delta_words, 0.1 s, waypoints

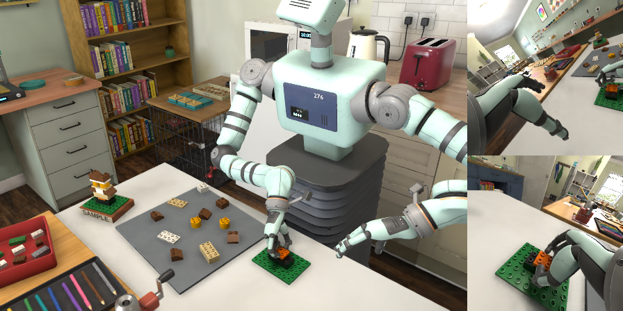R 99 704 736, 28 89 -36, -67 -9 -74, 16, tips 13 19 91, 14 58 92, 5 38 54. L 232 539 568, -35 91 20, 92 30 26, 81, tips 13 10 103, 18 -89 104, 3 -90 105. Base. Camera 739, -2 48 88, 100 5 0

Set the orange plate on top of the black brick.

R right 1 down 4 cw 2 tipright 2 close 15t499502499i501494498m500500500 L left 1 tipaway 0t500500500i500500500m500500500 B501501500
